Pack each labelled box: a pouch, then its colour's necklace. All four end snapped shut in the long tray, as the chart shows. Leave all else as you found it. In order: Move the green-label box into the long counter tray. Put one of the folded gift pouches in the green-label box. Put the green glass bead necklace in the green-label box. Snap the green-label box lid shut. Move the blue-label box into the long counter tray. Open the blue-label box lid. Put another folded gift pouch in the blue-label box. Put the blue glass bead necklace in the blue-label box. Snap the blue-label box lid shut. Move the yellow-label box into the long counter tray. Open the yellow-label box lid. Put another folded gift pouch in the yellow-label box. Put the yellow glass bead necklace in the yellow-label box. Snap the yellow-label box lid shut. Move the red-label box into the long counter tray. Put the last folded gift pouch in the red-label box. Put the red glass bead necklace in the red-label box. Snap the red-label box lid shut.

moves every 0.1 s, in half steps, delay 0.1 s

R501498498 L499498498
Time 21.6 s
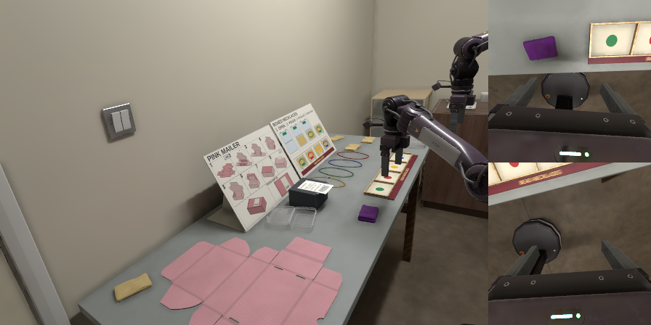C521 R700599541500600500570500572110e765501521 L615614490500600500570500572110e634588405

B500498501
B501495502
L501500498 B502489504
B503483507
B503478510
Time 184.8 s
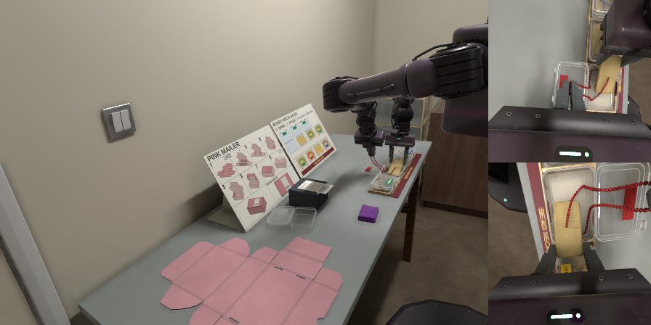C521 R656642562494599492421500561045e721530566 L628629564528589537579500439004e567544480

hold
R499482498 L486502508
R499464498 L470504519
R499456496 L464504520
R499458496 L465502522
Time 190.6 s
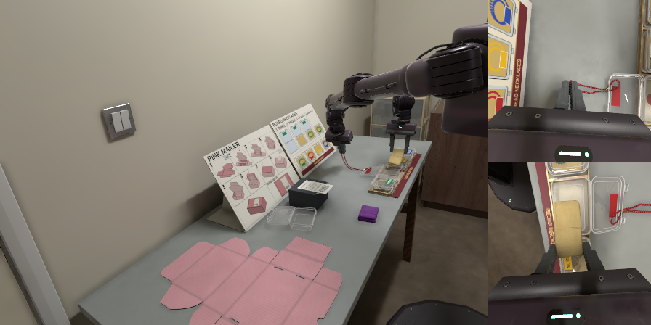C521 R656629562494599492421500561045e725525565 L603632589528589537579500439004e586544491

L514484484501506502500
L526468474502514506500
L530458467501518510500e471464494
L537454463499520511500e481458497
L538450464499522511500e487460499
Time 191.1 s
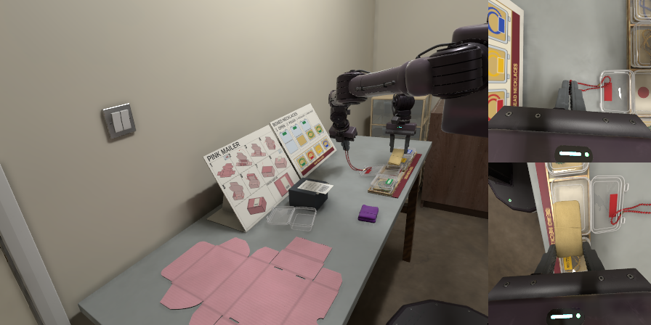C521 R656629562494599492421500561045e725525565 L608626585528589535573504432004e579539489

Re494496502 L536448467501522510500e489460499
L531444469501522510500
L527440470499522511500
L520438474499522513500
L514436475501522512500
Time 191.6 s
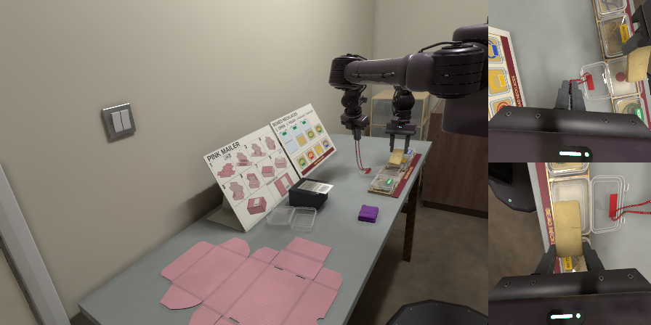C521 R656629562494599492421500561045e725524565 L617612577525592530557511419004e575527488

L505436472501522510500
L497438468499522511500
L490448463498518509500
L486460464500516508500
L486474471500512506500
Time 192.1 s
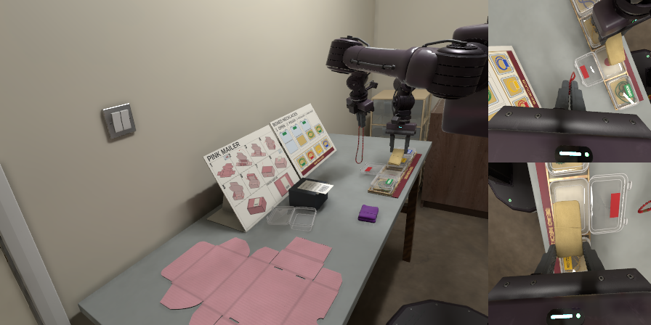C521 R656629562494599492421500561045e725524565 L618595570520594526538517409004e572515485

L490482478499508504500
L494490487
L498496494500502500500
L501500496
hold
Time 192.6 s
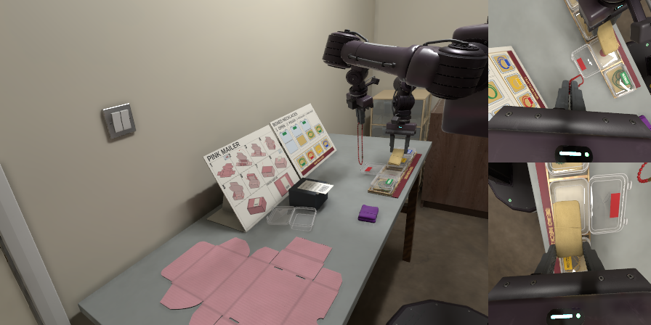C521 R656629562494599492421500561045e725524565 L615591565519595524531518407004e570511482

hold
hold
hold
hold
hold
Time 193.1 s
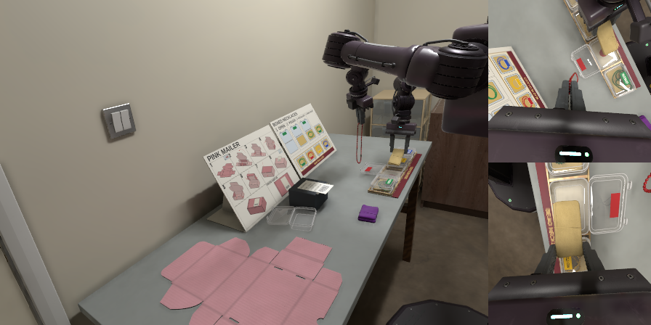C521 R656629562494599492421500561045e725524565 L615591565519595524531518407004e570512482

hold
hold
hold
hold
hold
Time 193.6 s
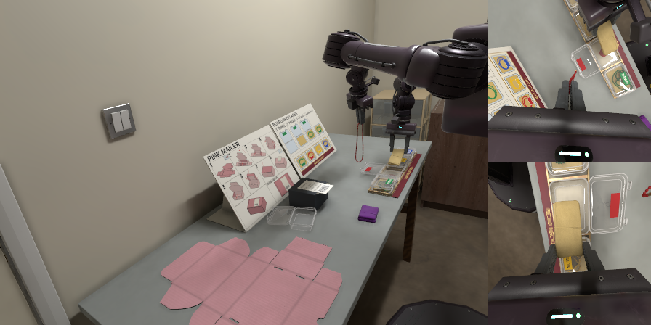C521 R656629562494599492421500561045e725524565 L615591565519595524531518407004e570512482

hold
hold
hold
hold
hold
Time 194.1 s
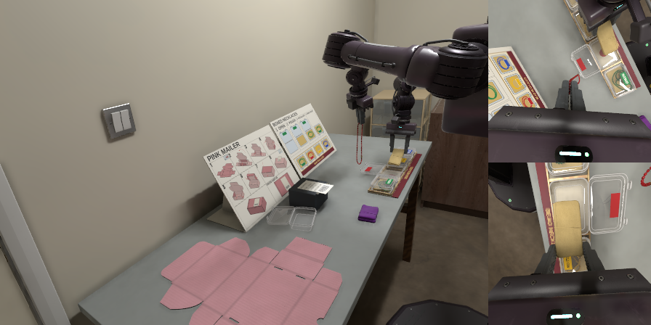C521 R656629562494599492421500561045e725524565 L615591565519595524531518407004e570512482

hold
hold
hold
hold
hold
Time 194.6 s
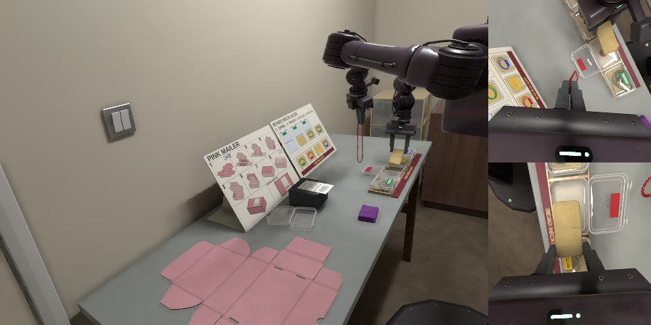C521 R656629562494599492421500561045e725524565 L615591565519595524531518407004e570512482

hold
hold
hold
hold
hold
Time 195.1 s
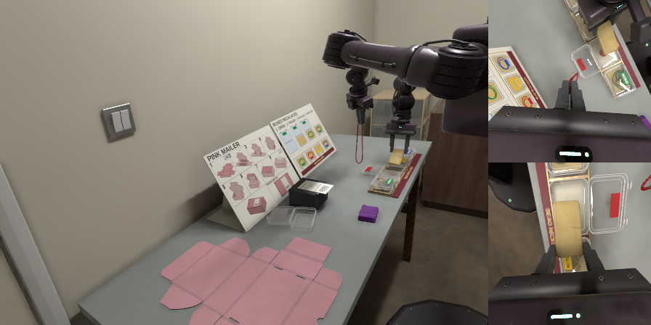C521 R656629562494599492421500561045e725524565 L615591565519595524531518407004e570512482

hold
hold
hold
hold
hold
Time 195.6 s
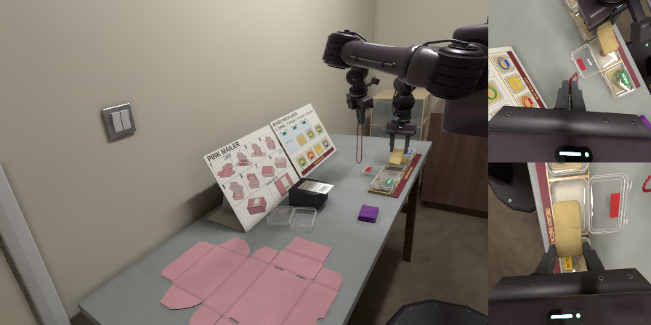C521 R656629562494599492421500561045e725524565 L615591565519595524531518407004e570512482

hold
R489508491
R479518483
R474520480
R476522482
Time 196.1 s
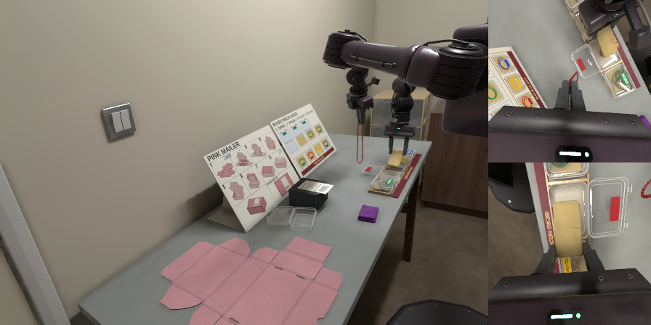C521 R654631561494599492421500561045e722525566 L616591565519595524531518407004e570512482

R486536485
R493548490501500502500
R495538491
R495520489500500500526
R495506491
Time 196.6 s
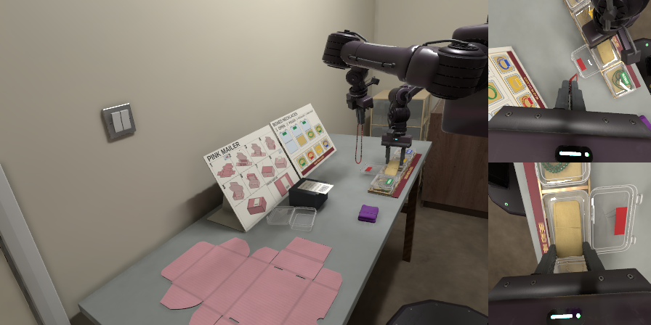C521 R650641558493599492421500561045e716530567 L615591565519595524531518407004e570512482

R496500495
hold
hold
hold
R499492498
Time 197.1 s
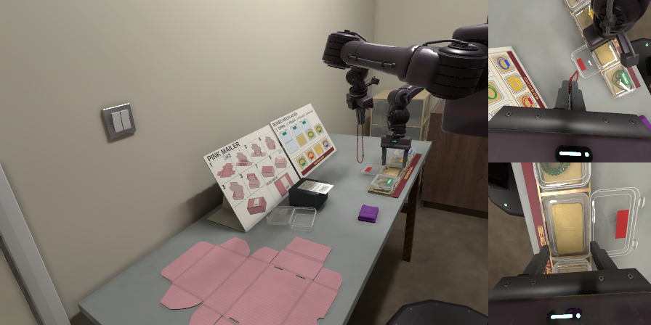C521 R649642557494599492421500561071e715531567 L615591565519595524531518407004e570512482

R499464498e506478500 L509500493
R503438503501500502531 L516502491
R516442529495500504500 L525504487
R533460559490500507500 L533504485
R540468576486500510500 L541506484e513498509
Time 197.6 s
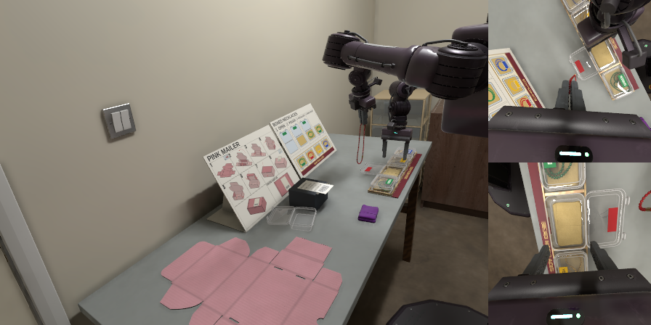C521 R650632560492599490421500561075e720526566 L619592564519595524531518407004e570512482

R541470580486500510500 L545508483e516502512
R541470578486500510500 L547508481e513504511
R538468577486500510500 L544510479e513506511
R538468577488500510500 L545508481e516512514
R540470576488500510500 L547508481e519512515
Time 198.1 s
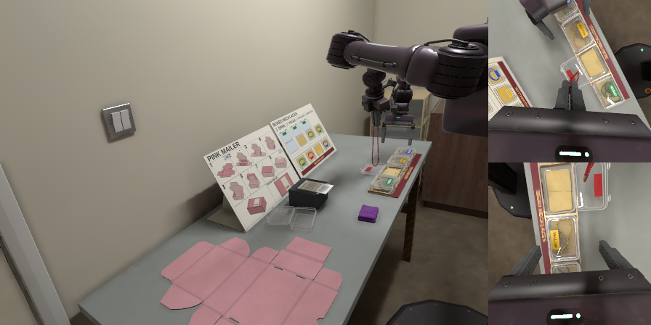C521 R661625580483596478421500561102e731524563 L630594560519595524531518407004e573512485

R539474574488500510500 L547508481500498500500e521508515
R536478569490500507500 L545508481e521510515
R528486556493500506500 L539506483e520506513
R520492540495500504500 L531506485
R512496520 L521504488
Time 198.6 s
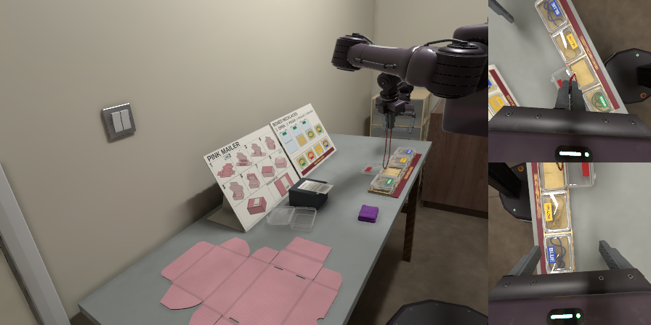C521 R672618602474591467421499561102e726522564 L643597556518595524532518407004e578515488

L516502491
L509500493
L503498495
hold
hold
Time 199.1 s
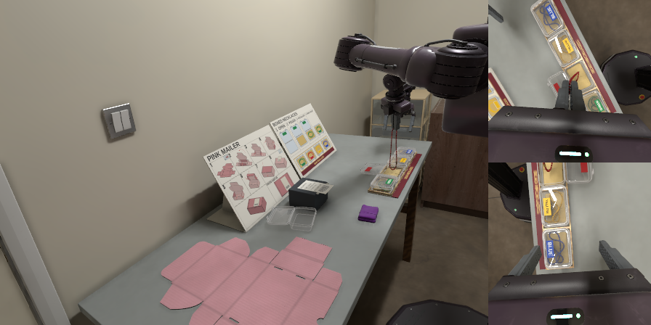C521 R673618605474590466421500561102e723523565 L647598554518595524532518407004e580515489

hold
hold
L499498498
R498496494 L500498500
hold
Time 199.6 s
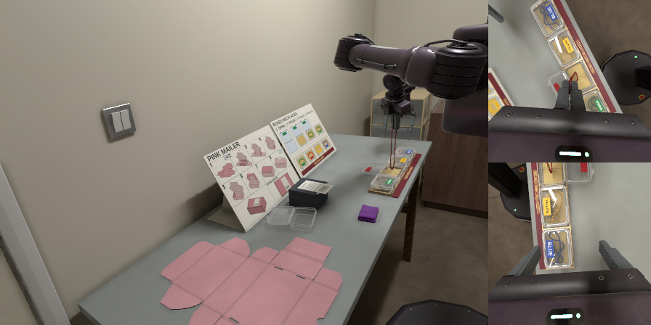C521 R673618605474591466421500561102e723523565 L647598555519595524532518407004e580515489

R501498496
hold
hold
hold
L499500496
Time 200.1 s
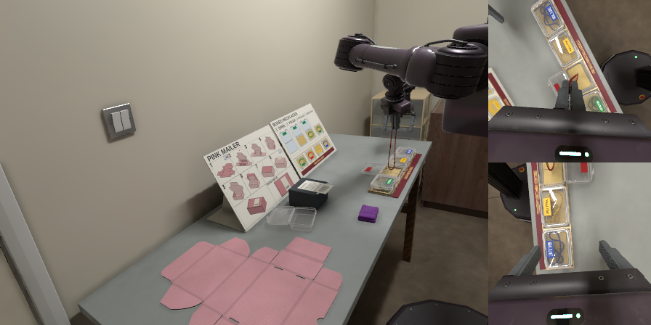C521 R673618605474591466421500561102e723523565 L647598555519595524532518407004e580515489

hold
L499498496
hold
hold
hold
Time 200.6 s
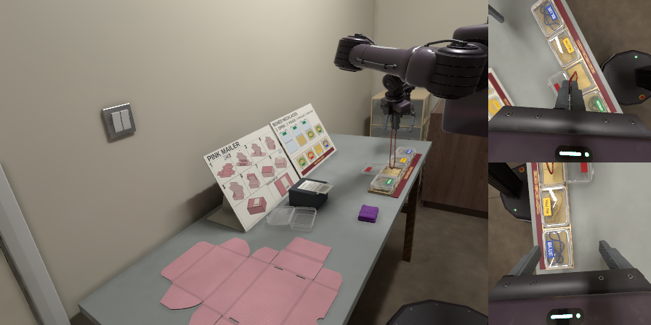C521 R673618605474591466421500561102e723523565 L647598555519595524532518407004e580515489

hold
hold
hold
hold
L499520496
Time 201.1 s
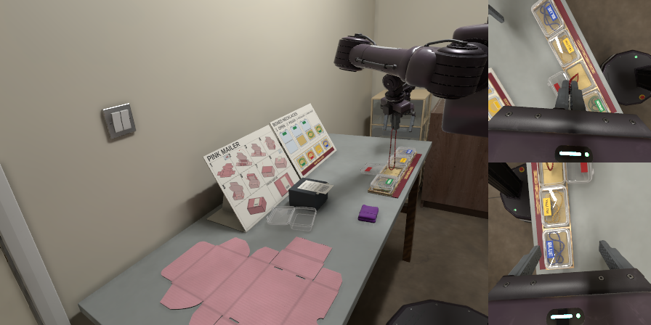C521 R673618605474591466421500561102e723523565 L647598555519595524532518407004e580515489

L498542494
L495554491
L492556488
L489556482
L486554479
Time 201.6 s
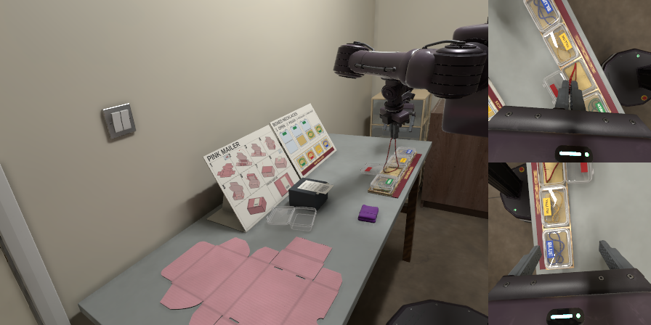C521 R673618605474591466421500561102e723523565 L646610554518595524532517407004e579521490

L486556479e491528496
L487556483e498526499
L487556491e502530501
L489556499e504532501
L495556505e517534508
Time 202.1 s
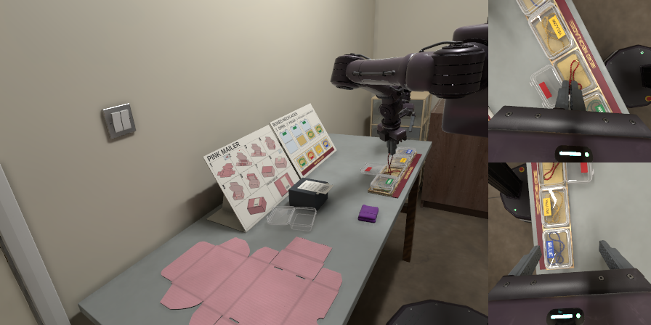C521 R673618605474591466421500561102e723523565 L642625550518595524532517407004e577529489

L503556510
L512554513
L517550516
L516540512
L515528510502500499516
